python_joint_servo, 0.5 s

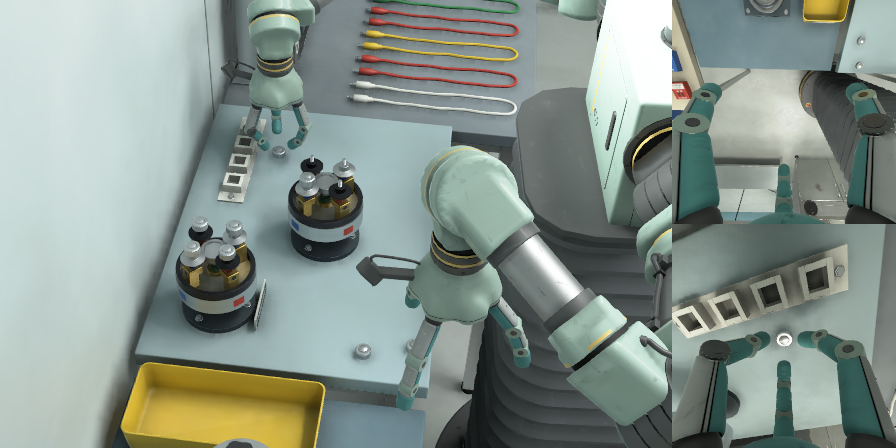R joints 86 37 -105 74 -113 86 -27, 581 -281 41, -1 0 -100, -79 -62 1, 37, tips 0 -27 146, 23 13 146, -23 13 147. L joints 125 78 -93 119 -129 149 -80, 329 412 329, 0 0 -100, 45 -89 0, 142, tips 0 82 147, 71 -41 147, -71 -41 147. Torso joints 386. Base. Camera 429 1178 1266, 2 -71 -70, -100 -5 2
right.servo_j([1.503, 0.652, -1.830, 1.287, -1.976, 1.509, -0.466])
right.gripper.move(0.037)
right.move_thumb(0.000, -0.027, 0.146)
right.move_index(0.023, 0.013, 0.146)
right.move_middle(-0.023, 0.013, 0.147)
left.servo_j([2.178, 1.365, -1.627, 2.073, -2.251, 2.601, -1.389])
left.gripper.move(0.142)
left.move_thumb(0.000, 0.082, 0.147)
left.move_index(0.071, -0.041, 0.147)
left.move_middle(-0.071, -0.041, 0.147)
torso.move(0.386)
base.move(0.000, 0.000, 0.000)

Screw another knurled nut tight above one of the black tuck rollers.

right.servo_j([1.457, 0.639, -1.826, 1.258, -1.983, 1.468, -0.457])
right.gripper.move(0.027)
right.move_thumb(0.000, -0.022, 0.146)
right.move_index(0.019, 0.011, 0.146)
right.move_middle(-0.018, 0.010, 0.147)
